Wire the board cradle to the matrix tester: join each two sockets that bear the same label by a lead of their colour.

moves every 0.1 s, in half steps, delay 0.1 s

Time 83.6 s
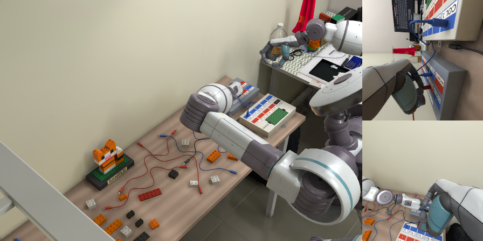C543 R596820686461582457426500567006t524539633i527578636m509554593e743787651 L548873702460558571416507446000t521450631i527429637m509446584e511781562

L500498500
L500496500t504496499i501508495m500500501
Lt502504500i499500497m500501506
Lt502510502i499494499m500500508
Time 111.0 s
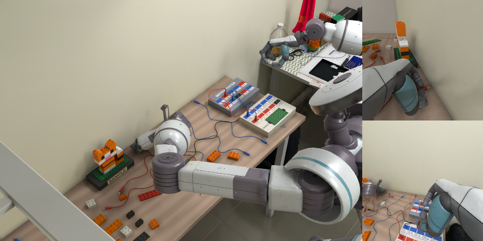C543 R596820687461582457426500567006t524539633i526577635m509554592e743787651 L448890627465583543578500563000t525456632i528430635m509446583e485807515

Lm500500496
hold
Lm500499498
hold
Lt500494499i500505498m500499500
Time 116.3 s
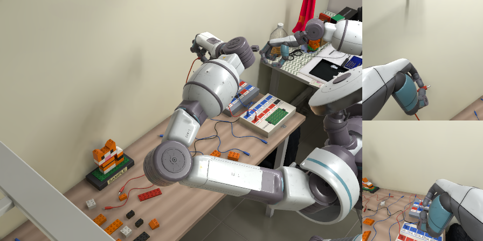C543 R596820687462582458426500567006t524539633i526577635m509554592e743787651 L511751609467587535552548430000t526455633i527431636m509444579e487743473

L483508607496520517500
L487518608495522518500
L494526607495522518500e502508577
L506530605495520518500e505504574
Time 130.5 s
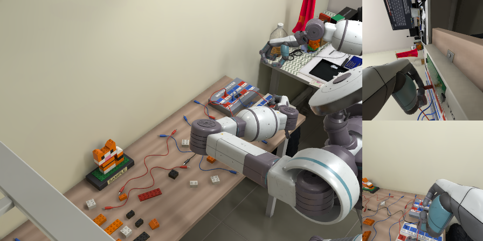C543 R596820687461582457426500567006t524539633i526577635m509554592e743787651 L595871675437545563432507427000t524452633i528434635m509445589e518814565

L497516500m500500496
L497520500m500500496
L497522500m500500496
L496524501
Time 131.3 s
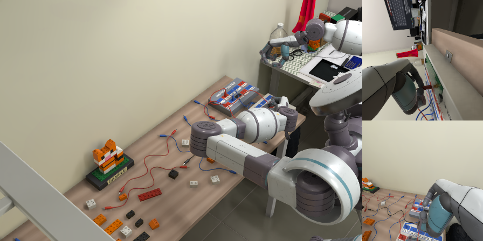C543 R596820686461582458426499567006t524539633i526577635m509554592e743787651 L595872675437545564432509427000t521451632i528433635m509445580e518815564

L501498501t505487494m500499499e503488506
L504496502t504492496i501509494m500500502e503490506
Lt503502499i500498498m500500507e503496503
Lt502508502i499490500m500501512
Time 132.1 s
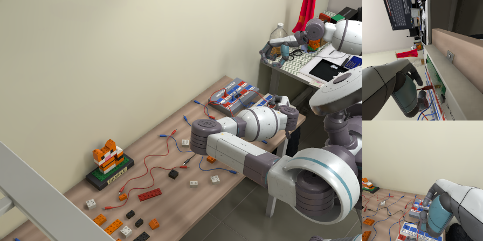C543 R596820687461582457426500567006t524539633i526577635m509554592e743787651 L596871675437545563432507427007t524461634i526422635m509446592e518814565

hold
Lt500499500
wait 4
L503498497
L507494493
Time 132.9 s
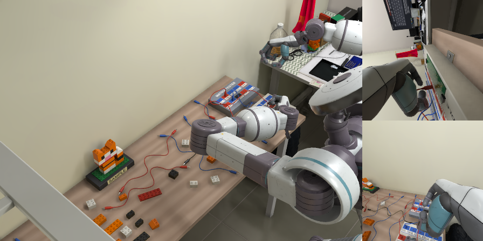C543 R596820687461582457426500567006t524539633i526577635m509554592e743787651 L596871675437545563432507427006t524461634i526422635m509446592e518814565

L513488488
L518482484t500502500i500499500
L521470478t500505500i500496500e501484507
L523458474499500499500e498474507
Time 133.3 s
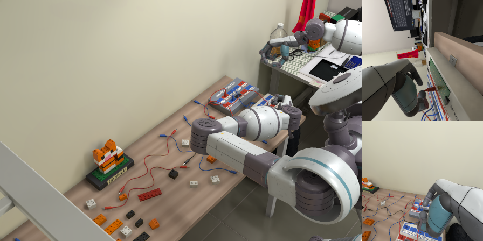C543 R596820687461582457426500567006t524539633i526577635m509554592e743787651 L599867672437545563432507427009t524463633i526421635m509446592e518812565

L515448475497498494500e493470501
L502442482495496488500e486470494
L482446489491494481500
L466454495487494477500
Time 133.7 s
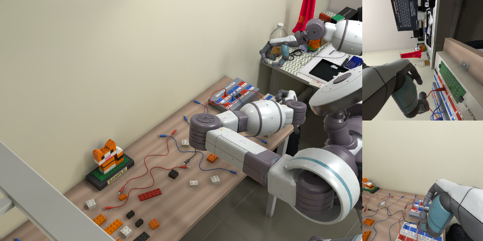C543 R596820687461582457426500567006t524539633i526577635m509554592e743787651 L600856667439552560435510425013t524465633i526418635m509446592e515806564

L450460499486492472500
L442466501485490468500e454482455
L436474504483490467500e456484454
L436478504485492468500e456484451
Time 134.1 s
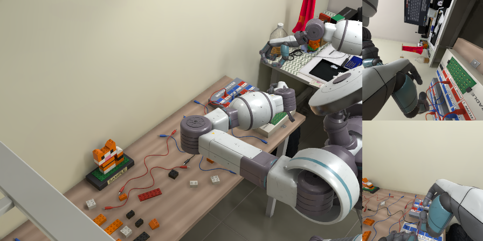C543 R596820687461582457426500567006t524539633i526577635m509554592e743787651 L589850667449570549442515420013t524465634i526418635m509446592e506803555

L433484503485492468500
L429486505483490467500
L428494503482490465500
L428496503484490464500
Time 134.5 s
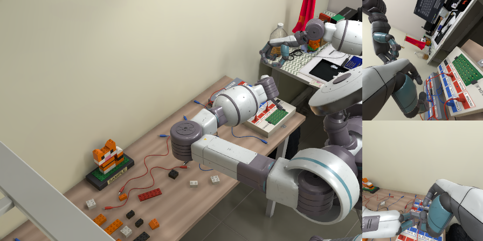C543 R596820687461582457426500567006t524539633i526577635m509554592e743787651 L575848667465586537452518414013t524465634i526418635m509446592e499801545

L430500503485490465500e471500453
L430504503485492468500e477494462
L430508503485492468500
L430514503483490467500
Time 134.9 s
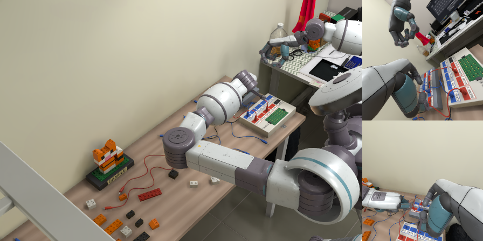C543 R596821687461582457426500567006t524539633i526577635m509554592e743787651 L562849667485596525462518409013t524465634i526418635m509446592e493801536

L429516505483490467500
L430522503483492467500
L433526503483492467500
L438530502485490468500
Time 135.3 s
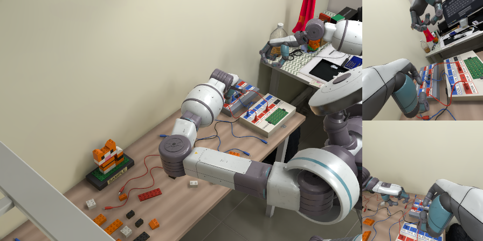C543 R596820687461582458426500567006t524539633i526577635m509554592e743787651 L548853667508599512473514405013t524465634i526418635m509446592e491806531

L440534502485490468500e501532489
L443540503483490467500
L446544503485490468500
L453552502485492468500
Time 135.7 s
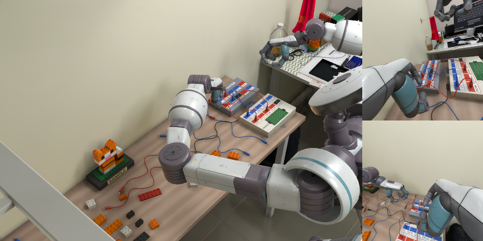C543 R596820687461582458426500567006t524539633i526577635m509554592e743787651 L537861667531595502482508402013t524465634i526418635m509446592e492814529

L459554502485492471500
L466558504486492472500
L476560503488494478500e518538508
L484558501492494485500
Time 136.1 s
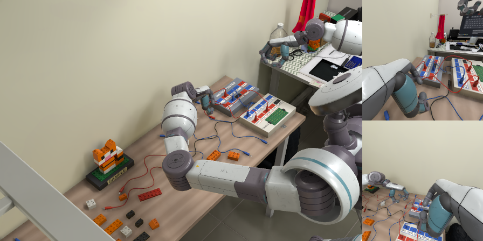C543 R596820687461582458426500567006t524539633i526577635m509554592e743787651 L530873667550587495489501401013t524465634i526418635m509446592e496824531

L493548501496496493500
L497542500
L500528500
L501520499
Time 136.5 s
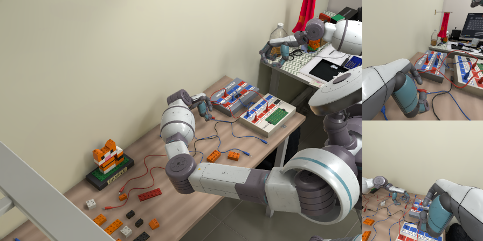C543 R596820687461582458426500567006t524539633i526577635m509554592e743787651 L530882667553585495490500400013t524465634i526418635m509446592e498829532

L500508500
hold
hold
hold
L501502504
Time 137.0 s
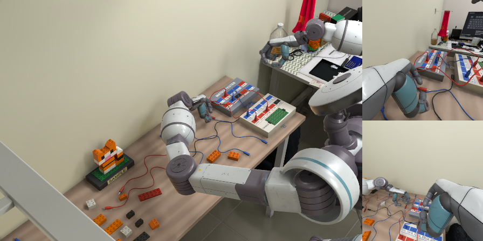C543 R596820687461582457426500567006t524539633i526577635m509554592e743787651 L530883667553585495490500400013t524465634i526418635m509446592e499830532

L505506509
L509510516
L512514519
L510516518
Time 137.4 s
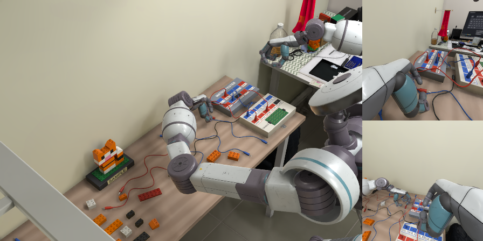C543 R596820687461582457426500567006t524539633i526577635m509554592e743787651 L531884670553585495490500400013t524465634i526418635m509446592e501831535

L505516512
L503514506
L501512501
L500510500e500498500
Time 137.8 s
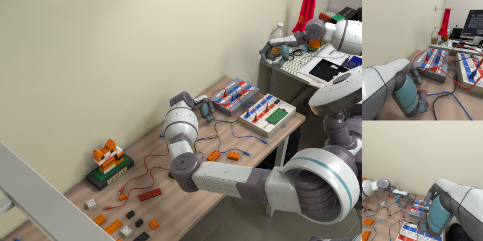C543 R596820687461582457426500567006t524539633i526577635m509554592e743787651 L532888672553585495490500400013t524465634i526418635m509446592e502832537

L500506500
hold
L500502500
Lt500496500i500504500
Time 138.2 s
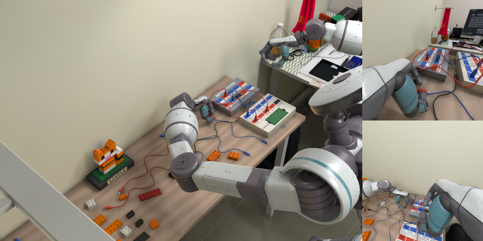C543 R596820687461582457426500567006t524539633i526577635m509554592e743787651 L532888672553585495490500400013t524465634i526418635m509446592e502832537

Lt500495500i500505500
Li500505500
Li501505500
Li501505500
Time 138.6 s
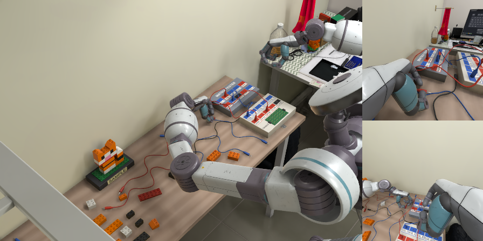C543 R596820687461582457426500567006t524539633i526577635m509554592e743787651 L532888672553585495490500400005t525461634i526424636m509446592e502832537

Lt500498500i501505500
Lt499497500i500505500
Lt499496500i500505500
Lt500496500i501505500
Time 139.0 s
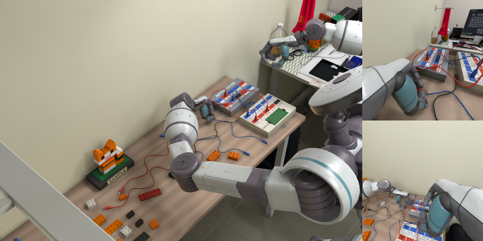C543 R596820687461582457426500567006t524539633i526577635m509554592e743787651 L532888672553585495490500400000t524458634i527430636m509446592e502832537

Lt500499499i500502499
Lt501496498i501504498m500500499
Lt501494497i501506497m500501496
Lt501493497i501507497
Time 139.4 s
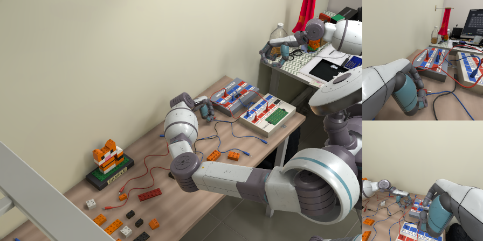C543 R596820687461582457426500567006t524539633i526577635m509554592e743787651 L532888672553585495490500400000t524457634i528432636m509446591e502832537

Lm500500496
Li501506497m500500496
Lm500500496
hold
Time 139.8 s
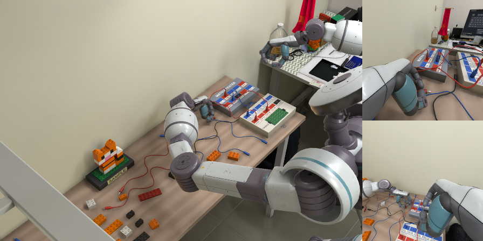C543 R596820687461582457426500567006t524539633i526577635m509554592e743787651 L532888672553585495490500400000t523457634i527432636m509446585e502832537

Lm500500496
hold
Lm500500496
hold
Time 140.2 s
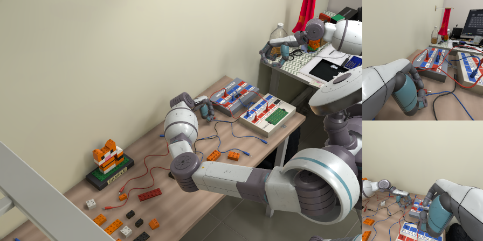C543 R596820687461582457426500567006t524539633i526577635m509554592e743787651 L532888672553585495490500400000t524457634i527432636m509446581e502832537

Lm500499498
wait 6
L500498500t502491496i502508495m500499500
L500494500t502490496i502509495
L500486500t502490496
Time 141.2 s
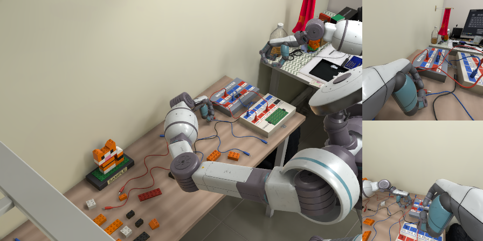C543 R596820687461582457426500567006t524539633i526577635m509554592e743787651 L532888672553585495490500400000t524454632i529436633m509445579e502831537

L500478500t501493497i501505498
L500470500
L501466499i500506498m500500499
L500468500t501493497
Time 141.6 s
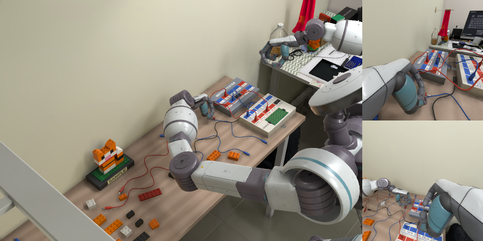C543 R596820687461582457426500567006t524539633i526577635m509554592e743787651 L532883672553585495490500400000t524452632i529437633m509444579e501829536

L500474500t501492497
hold
Lt501497499i501501500m500499497
Lt500500499i500499501m500500499
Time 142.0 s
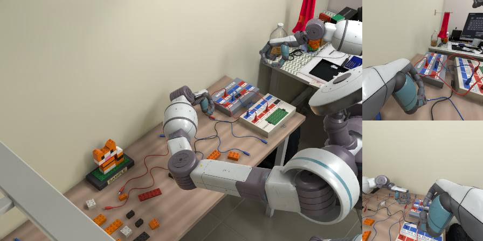C543 R596820687461582457426500567006t524539633i526577635m509554592e743787651 L532879672553585495490500400000t524452633i528437634m509444578e500828536

Lt500501499i500498500m500500502
L499502499t500505500i499493500m500501506
L496504496t500511502i498486500m500501507
L493510493t500512501i498484501m500501509
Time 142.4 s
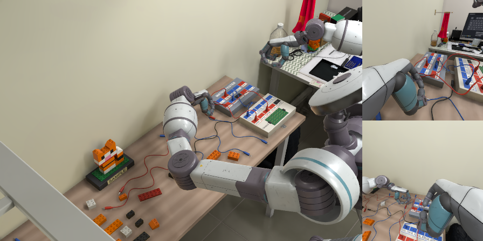C543 R596820687461582457426500567006t524539633i526577635m509554592e743787651 L532879672553585495490500400000t524458633i527429635m509445582e500828536

L490514492m500500508
L489516491m500500507
L490514492m500500505
L493510493
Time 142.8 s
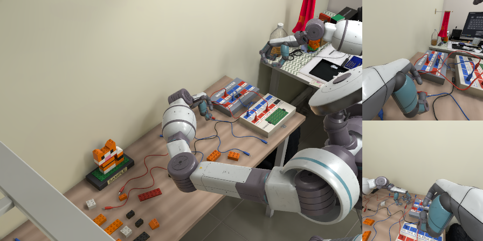C543 R596820687461582457426500567006t524539633i526577635m509554592e743787651 L530882670553585495490500400013t524466633i526418636m509445592e500830534

L496504496
Li500501500
hold
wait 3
L501500501
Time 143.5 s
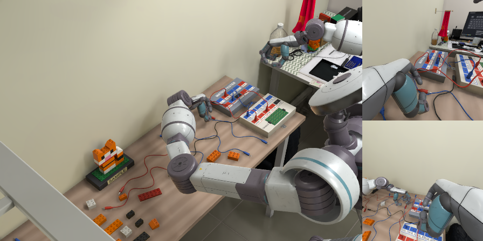C543 R596820687461582457426500567006t524539633i526577635m509554592e743787651 L529883669553585495490500400013t524466633i526419636m509445593e500830534

Lt501499500
L501500501
hold
hold
L501504501
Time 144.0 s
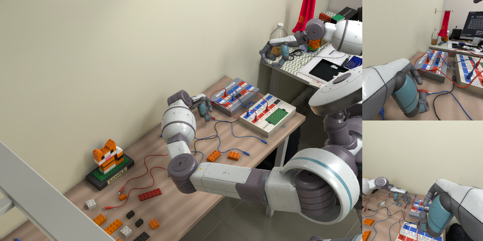C543 R596820687461582457426500567006t524539633i526577635m509554592e743787651 L530883669553585495490500400012t524465633i526419636m509445593e500830534

L504508504
L509516510
L511522512500498500500
L510524508
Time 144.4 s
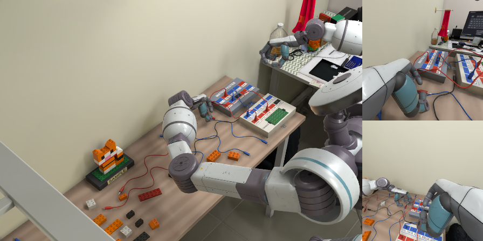C543 R596820687461582457426500567006t524539633i526577635m509554592e743787651 L531886671553585495491500400012t524465633i526419636m509445593e501832536

L507520505
L503516503
L501514501
L500512500
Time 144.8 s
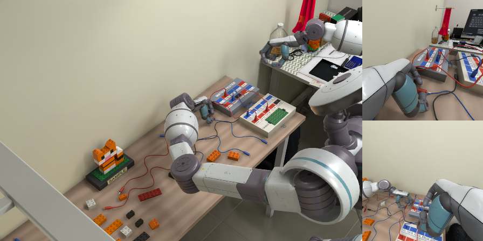C543 R596820687461582457426500567006t524539633i526577635m509554592e743787651 L532889672553585495491500400012t524465633i526419636m509445593e503834536

L500508500
hold
Lt499500500
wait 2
L497500497500502500500
L496496496500504500500t499499500i500502499
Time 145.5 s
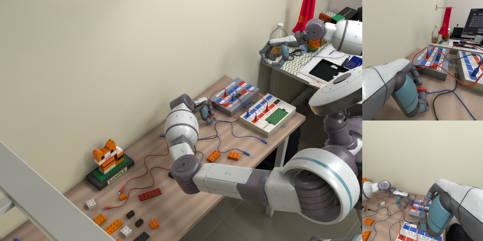C543 R596820687461582457426500567006t524539633i526577635m509554592e743787651 L532890672553585495491500400012t525465633i526419636m509445593e503834536

Lt499496501i500505500
Lt500496500
L501500499i500505500
Lt500498500i500505500
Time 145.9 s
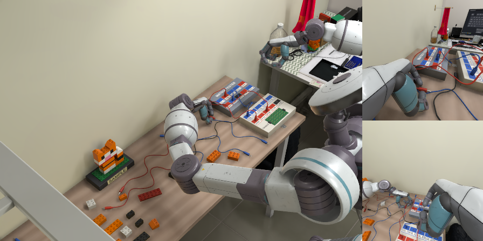C543 R596820687461582457426500567006t524539633i526577635m509554592e743787651 L532890671553585494489500401007t524462633i526423636m509445593e503834536

Li501505500
Lt500497500i501505500
Lt500496500i501505500
Lt500495500i500501500
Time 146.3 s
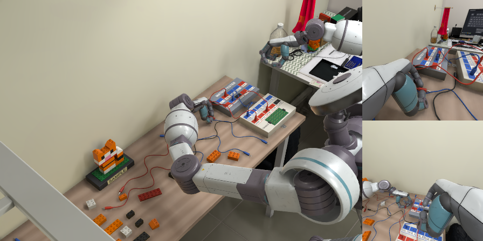C543 R596820687461582457426500567006t524539633i526577635m509554592e743787651 L532890671553585494489500401001t524459634i527429636m509445593e503834536

Lt500495500
Lt500498499i500503499m500500499
Lt500498498i500505498m500500496
Li501505498
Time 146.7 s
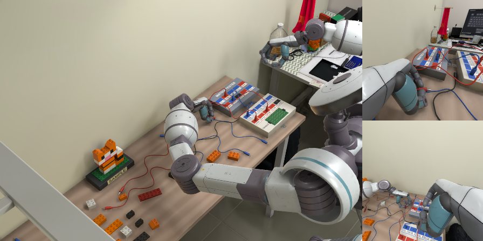C543 R596820687461582457426500567006t524539633i526577635m509554592e743787651 L532889671553585494489500401000t524457634i527430636m509445592e503834536

Lm500500496
Lm500500496
Lm500500496
Lm500500497
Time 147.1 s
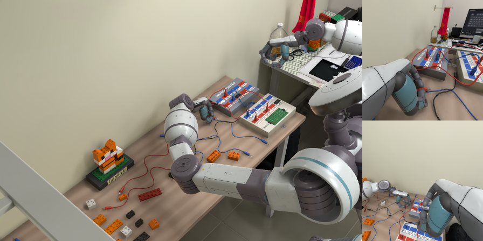C543 R596820687461582457426500567006t524539633i526577635m509554592e743787651 L532890671553585494489500401000t524457633i528431636m509445587e503834536

hold
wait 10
L500496500t501496498i501505498m500500498e497492500
L500490500m500500497e494490500
L499482501m500500497e493488498
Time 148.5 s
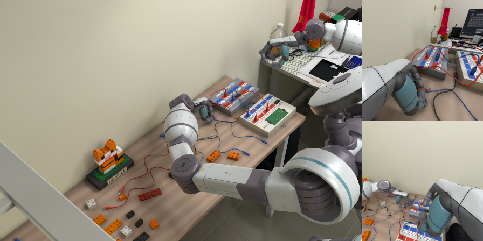C543 R596820687461582457426500567006t524539633i526577635m509554592e743787651 L532889671553585494489500401000t524457633i528432636m509445583e502833536

L500480500m500499497e495490497
L500470500e493486498
L501466499e493484498
L501468499m500500499e493484498
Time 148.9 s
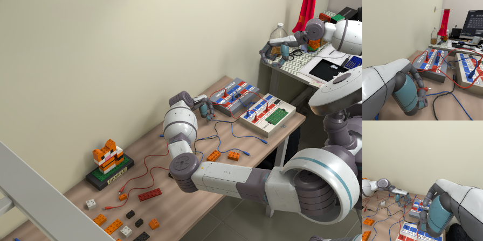C543 R596820687461582457426500567006t524539633i526577635m509554592e743787651 L531884671552585494489500401000t525457633i528432636m509444580e501830536

L500474500e494488500
L500486500e497494500
Le499498499
hold
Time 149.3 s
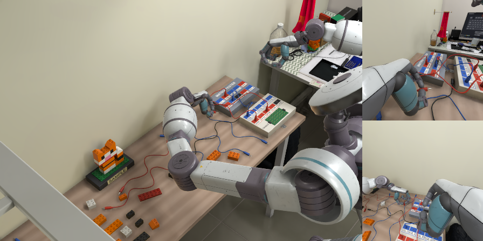C543 R596820687461582457426500567006t524539633i526577635m509554592e743787651 L532879671552585494489500401000t525457633i528432636m509444579e500828536

hold
hold
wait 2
L500496500504502502500
L500492500507506505500
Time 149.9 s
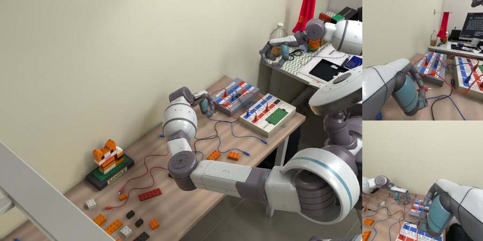C543 R596820687461582457426500567006t524539633i526577635m509554592e743787651 L532879671552585495489501401000t525457633i528432636m509444579e500828535

L503482500512510508500
L503474500518514511500
L504468499523518514500
L507466499526522517500
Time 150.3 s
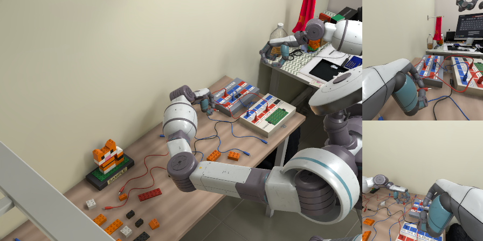C543 R596820687461582457426500567006t524539633i526577635m509554592e743787651 L532875671545589501479512403000t525457633i528432636m509444579e499829533

L508464500526522517500
L507464502526522517500e493496490
L507464502527522516500e493496490
L507464502527522516500
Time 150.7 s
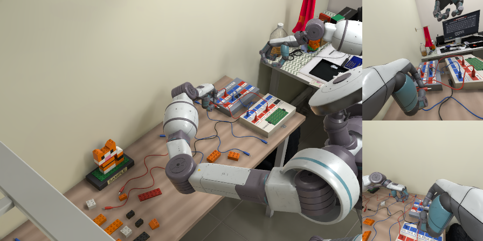C543 R596820687461582457426500567006t524539633i526577635m509554592e743787651 L533867672534593512461526412000t525457633i528432636m509444579e498828531

L508466500526520517500
L510466502526520517500
L510466502526522517500
L511468503526522514500
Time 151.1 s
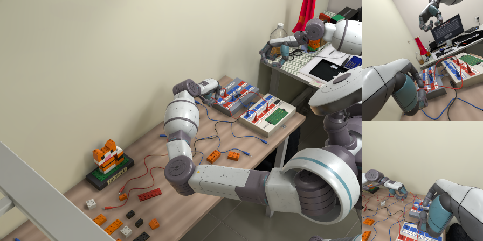C543 R596820687461582457426500567006t524539633i526577635m509554592e743787651 L535860673525593526444536425000t525457633i528432636m509444579e498829530

L512468505526522514500
L512470505526522517500t500495498i501505497
L514470506526522517500
L514470506526520517500e504504504
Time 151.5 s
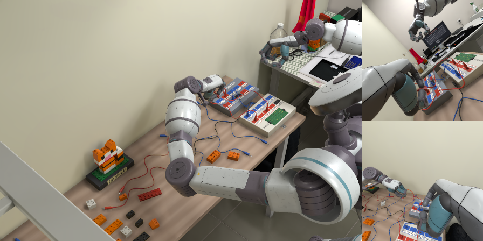C543 R596820687461582457426500567006t524539633i526577635m509554592e743787651 L537853675520589540429541443000t525457633i528432636m509444579e499832531

L516474509526520517500e505504506
L518476511527522516500t500494498i500506497e508506509
L519480512527522516500t500495498i500505497e512512513
L520482514526522517500t500494498i501506497
